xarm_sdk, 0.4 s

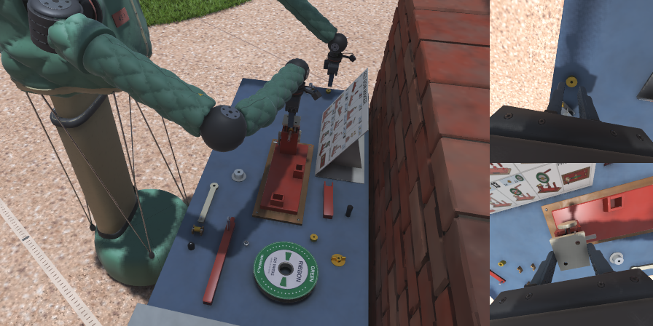R 718 86 196, 1 0 -100, -1 -100 0, 57. L 853 587 63, 0 1 -100, -1 -100 -1, 25. Base. Camera 800 -1126 1131, -15 70 -70, 98 22 0
right.set_servo_cartesian([718.1, 85.8, 195.8, -180.0, -0.4, -0.4])
right.set_gripper_position(441)
left.set_servo_cartesian([852.7, 587.5, 62.9, -179.7, 0.1, -0.4])
left.set_gripper_position(194)
base.move(0.0, 0.0, 0.0)

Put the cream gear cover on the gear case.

right.set_servo_cartesian([718.0, 86.3, 193.5, -180.1, -0.2, -0.4])
right.set_gripper_position(364)
left.set_servo_cartesian([852.6, 586.6, 63.3, -179.8, 0.2, -0.4])
